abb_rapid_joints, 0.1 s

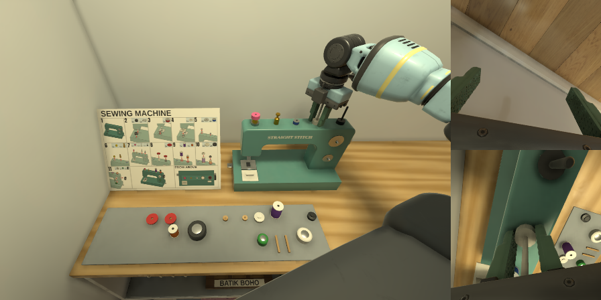R joints 109 62 -84 73 88 -95 -88, 531 -502 1028, 1 0 -100, -99 -16 -1, 25. L joints 3 8 0 32 2 -15 90, 46 355 372, 3 12 -99, -100 1 -3, 110. Torso joints 466. Base. Head -22 43. Camera 151 -31 1390, 68 -27 -68, -38 -93 0
T_ROB_R: MoveAbsJ [108.5,62.2,-84.0,73.4,88.4,-95.0,-88.3], vmax, fine, tool0;
T_ROB_R: g_MoveTo 24.9;
T_ROB_L: MoveAbsJ [3.0,7.5,-0.2,32.2,1.7,-14.9,90.4], vmax, fine, tool0;
T_ROB_L: g_MoveTo 110.0;
Set_torso [466.3];
Set_base [0.0,0.0,0.0];
Set_head [-22.0,43.1];

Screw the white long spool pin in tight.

T_ROB_R: MoveAbsJ [107.5,62.2,-82.3,73.1,88.1,-95.5,-61.6], vmax, fine, tool0;
T_ROB_R: g_MoveTo 16.5;
T_ROB_L: MoveAbsJ [3.1,7.5,-0.2,32.0,1.6,-14.8,90.5], vmax, fine, tool0;
Set_base [0.1,0.1,0.0];
